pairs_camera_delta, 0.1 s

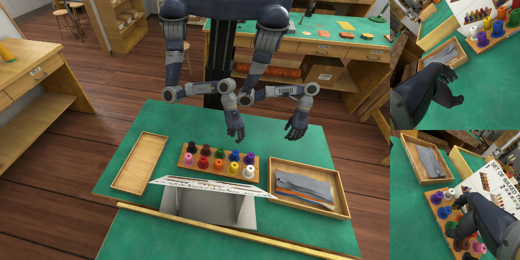R 193 20 871, 0 64 77, 36 72 -60, 62, tips 15 8 124, 24 86 125, 6 86 125, -10 40 66, -22 39 59. L 491 15 952, -12 61 78, 22 -75 62, 47, tips 15 -16 124, 21 -78 125, 4 -78 125, -13 -78 122, -28 -80 109. Base. Camera 836, 0 -64 -77

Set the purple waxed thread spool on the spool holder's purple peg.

R: position x=-34 y=-23 z=+13 rotation rx=+0.1 ry=+1.9 rz=+2.3 grip=+7 thumb thumb_x=+0 thumb_y=-5 thumb_z=+0 index index_x=+0 index_y=+5 index_z=+0 middle middle_x=+0 middle_y=+5 middle_z=+0 ring ring_x=+0 ring_y=+0 ring_z=+0 little little_x=+0 little_y=+0 little_z=+0 | L: position x=+0 y=+0 z=+0 rotation rx=+0.0 ry=+0.1 rz=-0.1 grip=-1 thumb thumb_x=+0 thumb_y=+0 thumb_z=+0 index index_x=+0 index_y=+0 index_z=+0 ring ring_x=+0 ring_y=+0 ring_z=+0 little little_x=+0 little_y=+0 little_z=+0 | base forward=+0 left=+0 turn_left=+0.0
